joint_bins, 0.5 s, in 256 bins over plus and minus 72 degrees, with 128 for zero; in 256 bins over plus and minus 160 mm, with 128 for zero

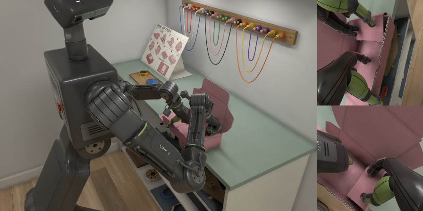R joints 34 25 -41 109 30 -89 41, 466 -89 892, -16 11 -98, 98 16 -14, 52, tips 14 12 124, 23 81 125, 7 77 124, -10 40 66, -21 39 60. L joints 39 16 -58 104 25 -93 17, 428 32 852, -7 32 -94, -76 60 26, 96, tips 15 12 123, 23 -103 125, 7 -106 126, -10 -40 66, -22 -39 60. Torso joints 460. Base. Camera -152 -862 1614, 40 76 -51, 88 -48 -2

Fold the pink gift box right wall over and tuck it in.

139 128 123 118 143 124 101 149 128 128 128 128 128 128 128 131 129 128 128 128 128 128 128 128 128 128 128 128 128 128 230 128 128 128 129 129 128 128 128 127 128 128 128 128 128 128 128 128 128 128
